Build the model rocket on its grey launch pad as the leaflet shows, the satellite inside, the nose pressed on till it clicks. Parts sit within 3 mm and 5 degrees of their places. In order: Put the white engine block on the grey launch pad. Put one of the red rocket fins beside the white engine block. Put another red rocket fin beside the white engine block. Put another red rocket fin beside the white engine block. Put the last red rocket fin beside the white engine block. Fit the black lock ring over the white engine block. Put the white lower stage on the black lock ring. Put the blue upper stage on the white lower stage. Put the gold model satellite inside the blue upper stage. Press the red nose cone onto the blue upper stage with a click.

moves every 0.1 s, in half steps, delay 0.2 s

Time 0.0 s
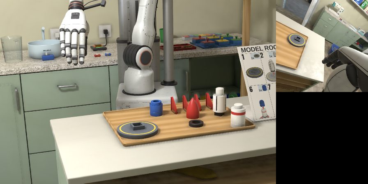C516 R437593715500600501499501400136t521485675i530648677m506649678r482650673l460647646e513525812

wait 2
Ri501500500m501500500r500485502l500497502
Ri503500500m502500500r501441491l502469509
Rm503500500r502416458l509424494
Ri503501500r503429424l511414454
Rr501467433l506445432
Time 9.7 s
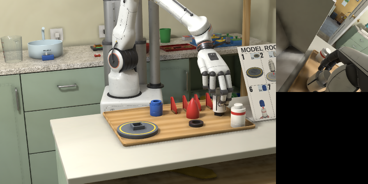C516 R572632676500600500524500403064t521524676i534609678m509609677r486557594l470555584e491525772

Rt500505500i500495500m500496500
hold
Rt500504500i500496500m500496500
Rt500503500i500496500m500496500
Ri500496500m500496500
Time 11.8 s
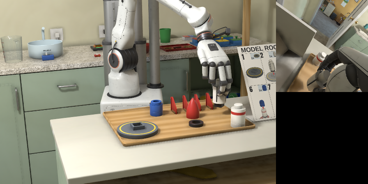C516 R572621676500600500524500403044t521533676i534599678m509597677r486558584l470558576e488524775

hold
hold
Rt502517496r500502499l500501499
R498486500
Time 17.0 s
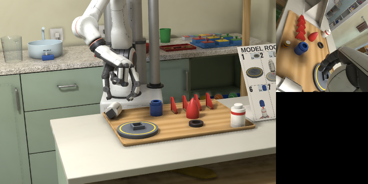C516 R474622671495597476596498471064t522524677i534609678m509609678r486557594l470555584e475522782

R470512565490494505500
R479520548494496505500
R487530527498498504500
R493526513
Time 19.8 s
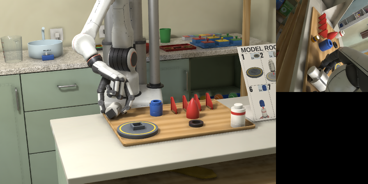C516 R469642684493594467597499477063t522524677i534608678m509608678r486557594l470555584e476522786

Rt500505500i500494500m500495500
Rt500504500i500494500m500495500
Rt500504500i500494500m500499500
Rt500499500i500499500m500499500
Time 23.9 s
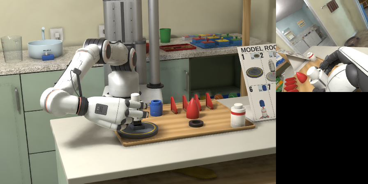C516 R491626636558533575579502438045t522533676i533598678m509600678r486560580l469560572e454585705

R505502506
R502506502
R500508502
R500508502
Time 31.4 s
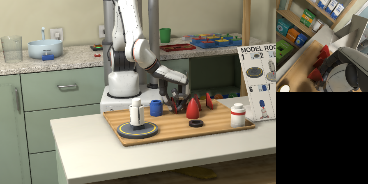C516 R530642686507600503596492527003t522554677i534579678m509578678r486557594l469555585e481527758

Rt500502499i499500500m500498499
Rt501509497i499498499m500495497r500500498l501500498
Rt501516495i499495498m500492497r500500496l501501496
Rt502519494i499492497m499490496r500500496
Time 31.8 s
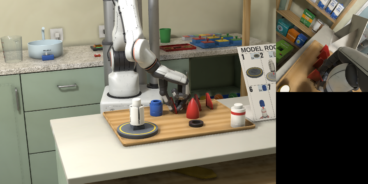C516 R530642686507600503596492527001t522555677i533578678m509577678r486557594l470555585e481527758

R498488500r500500496l501501496
R498472502t501517494m499490495r500500496l501501496
R498458502r500500496
R500452502r500501496l500501497
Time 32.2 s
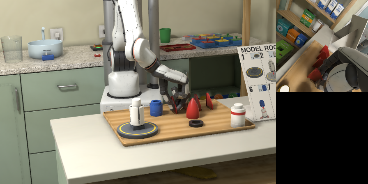C516 R530639686507600503596492527000t522556676i534577678m509576679r486557588l470557579e481527759

R500460500r500501496l500501497
R498482502
R498496502r499501496l500501497
hold
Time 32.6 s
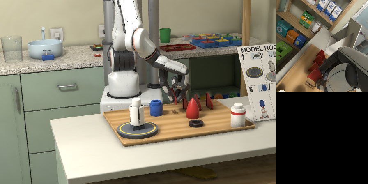C516 R530632686507600502596492527000t522556676i534577678m509576678r486558583l470558575e480526763

hold
R494476497500504498500r500502498l500501498
R487454489500510498500
R469446473500524500500
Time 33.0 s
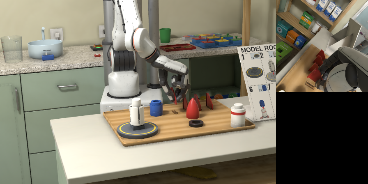C516 R530630686508600503596492526000t522556676i534577678m509576678r486559580l469559573e480525763

R451452457500538502500
R438460444500548500500
R434464438500554500500
R431468436498556500500
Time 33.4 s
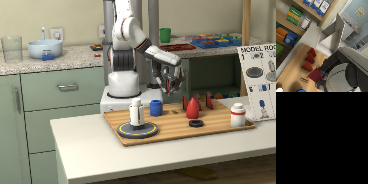C516 R521620676508600501600492500000t522556676i534577678m509576678r486560579l469560572e477524768

R431468436498556502500
R434468438498556502500
R431468436496556502500
R431466436496556502500
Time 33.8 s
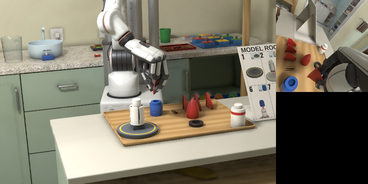C516 R506613662507600499591493459000t522556676i534577678m509576678r486560579l469560572e475524771

R433468436498556502500
R433468436498558502500
R435470436496556502500
R436480438496554504500
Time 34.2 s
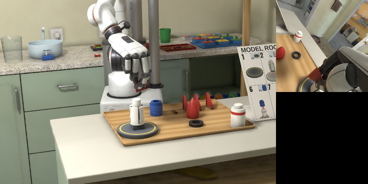C516 R491606648506600496565494424000t522556676i534577678m509576678r486560579l469560572e474523772

R440500444498550504500
R460526460498536502500
R478546478496520502500
R491548493496508504500
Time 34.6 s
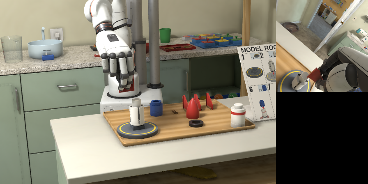C516 R479606635503600495535494406000t522556676i534577678m509576678r486560579l469560572e474524768

R498540500
R500524502
R500508502
hold
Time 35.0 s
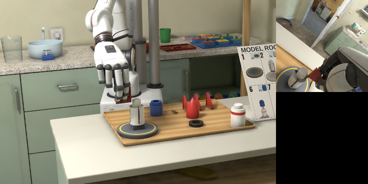C516 R478615634502600494532494405000t522556676i534577678m509576678r486560579l469560572e474525767

hold
R500502504500502500500
R503506506
R505508506
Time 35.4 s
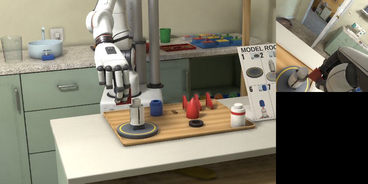C516 R478615634501600494531494405000t522556676i534577678m509576678r486560579l469560572e474525767

R504506504
R502506502
R500506500
R500504498
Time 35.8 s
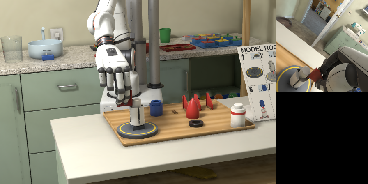C516 R479617635501600494531494405000t522556676i534577678m509576678r486560579l469560572e474525767

R500504498
R500504500
R500504502
R498504504
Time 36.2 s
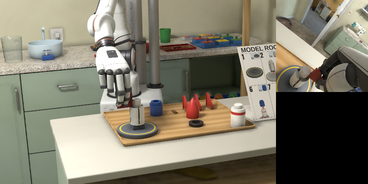C516 R479619634501600494531494405000t522556676i534577678m509576678r486560579l469560572e474525766

R498504504
hold
hold
hold
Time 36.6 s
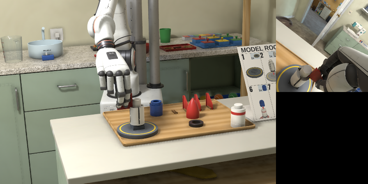C516 R479620634501600494531494405000t522556676i534577678m509576678r486560579l469560572e474525766

R500512502
R500526502
R500534502
R498536502
R498536502
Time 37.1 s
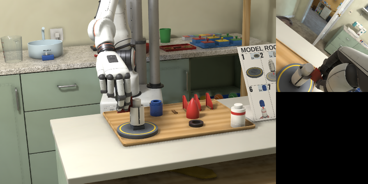C516 R479624634501600494531494405000t522556676i534577678m509576678r486560579l469560572e474525764

R498532502
R500526502
R500520502
R500510502500500502500
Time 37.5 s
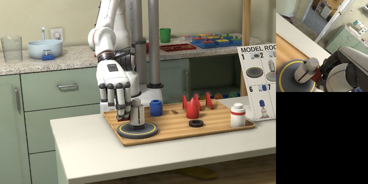C516 R479632634501600494531494405000t522556676i534577678m509576678r486560579l469560572e473526761

hold
R500500502500500500500
hold
hold
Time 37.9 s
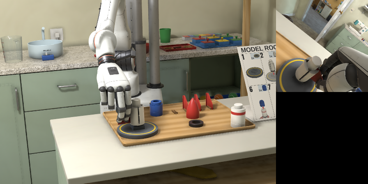C516 R479633634501600494531494405000t522556676i534577678m509576678r486560579l469560572e473526761

R500498502t501512496i498494498m499493497r500501500
Rt500504499i499498499m500498499
R500496502t500499500i500501500m500501500r500499500
R498492502t500499500m500501500r500499500
R498474502t500498500i500502500m500502500
R500454502t500498500i500502500m500502500
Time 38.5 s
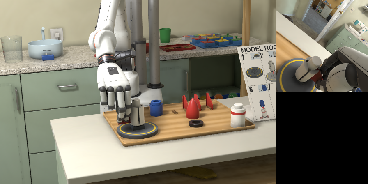C516 R479633634501600494531494405002t522555677i534578678m509577679r486560579l469560572e473526761

R500430502t500495500i500506500m500507500r500500502l500499502
R503414506500498500500i500505500m500506499r500499503
R518410520500486502500i500503500r500498508l501497507
R540424536498472502500r500499506l501498504
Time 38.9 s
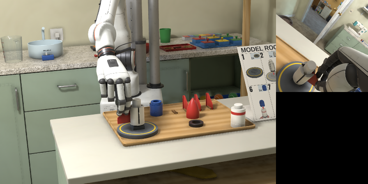C516 R479621635501600494531494405010t522551677i534582678m509582679r486559581l469559573e474525767

R562460554498460504500r500499504l501498507
R575498567498450504500r499500503l501499506
R579518570496444504500l501499506
R580520572496444502500r500500503l500500503
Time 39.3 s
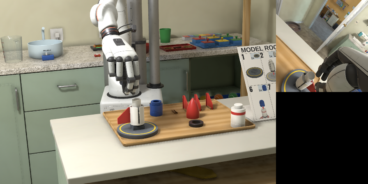C516 R489609643499600492552494415014t522549677i534584678m509584678r486558587l469556580e475523775

R580522572498446502500r500500503
R580524572498444500500r500500503
R580524572498444500500r500500503
R578524573496444500500l501500500
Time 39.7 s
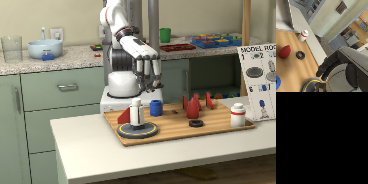C516 R506613659500599488583494444014t522549677i534584678m509584678r486557591l469556584e476522780

R580522572496444498500
R579524570498446498500
R577524571498446498500
R573526569498446496500
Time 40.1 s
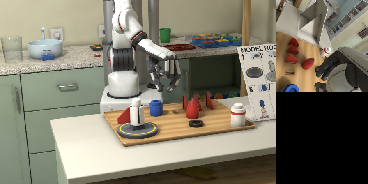C516 R524618674504599485598493483014t522549677i534584678m509584678r486557594l470556584e477522782

R564530560498454496500
R553538547500464496500
R533542531500476498500
R516544515502488498500
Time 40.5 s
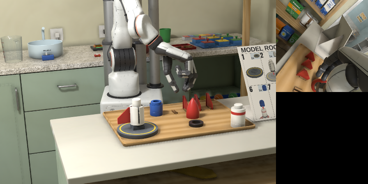C516 R539624688510598484598493520014t522549677i534584678m509584678r486557594l470556584e478523779

R505528506
hold
hold
R498514500500498500500
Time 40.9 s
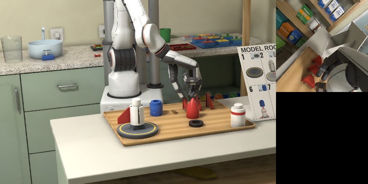C516 R543631691512598485596493528014t522549677i534584678m509584678r486557594l470556584e479523775

R498530498500496500500
R498540500
R498540500
R498534500
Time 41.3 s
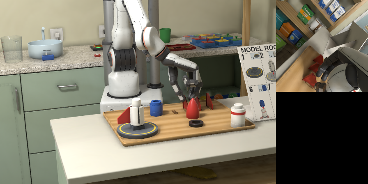C516 R543635691512598486595492529014t522549677i534584678m509584678r486557594l470556584e480524771

R498526502
R500512502
hold
R498498500
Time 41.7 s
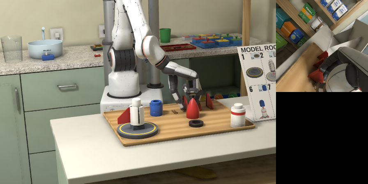C516 R542643691512598486595492529014t522549677i534584678m509584678r486557594l470556584e481524768

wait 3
Rt500505500i500496500m500495500
hold
Rt500505500i500495500m500495500
Rt500505500i500495500m500495500
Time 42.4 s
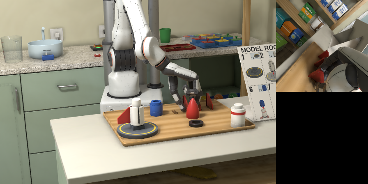C516 R543643691512598486595492529009t522551677i534582678m509582678r486557594l470556584e481524768

Rt500505500i500495500m500495500
Rt500503500i500499500m500495500
Rt500507497i499497498m499498498r500500499
Rt501513495i498495498m499496497r500500496l500500496
